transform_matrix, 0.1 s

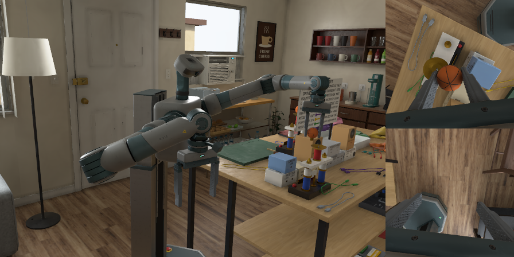R 285 -546 233, 0 0 -100, -63 -78 0, 128. L 687 174 308, -1 0 -100, -100 1 1, 52. Base. Camera 535 -1494 712, -26 93 -24, 96 28 3
right matrix: 0.777 -0.629 0.001 0.285 -0.629 -0.777 -0.004 -0.546 0.003 0.003 -1.000 0.233; gripper: 0.128
left matrix: -0.011 -1.000 -0.014 0.687 -1.000 0.011 -0.001 0.174 0.001 0.014 -1.000 0.308; gripper: 0.052
base: 0.000 0.000 0.000

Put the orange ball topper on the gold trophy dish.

right matrix: 0.777 -0.629 0.001 0.285 -0.629 -0.777 -0.006 -0.545 0.004 0.004 -1.000 0.233
left matrix: 0.035 -0.999 -0.004 0.697 -0.999 -0.035 -0.002 0.165 0.002 0.004 -1.000 0.301; gripper: 0.049
